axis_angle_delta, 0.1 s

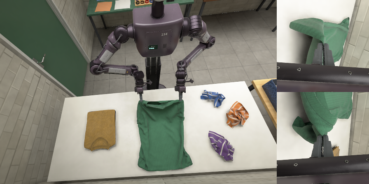R 356 -149 1014, 69 0 -73, 73 -1 69, 2. L 377 173 1007, 69 -1 -72, 72 -1 69, 2. Base. Camera 790 -112 2014, -45 -5 -89, 6 99 -9

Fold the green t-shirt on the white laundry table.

right position: -2.6 0.0 -2.5; rotation: -0.12 0.94 -0.31 0.3; gripper: 0.0
left position: -2.5 0.0 -2.4; rotation: 0.04 1.00 0.00 0.8; gripper: 0.1
base: 0.0 0.0 0.0
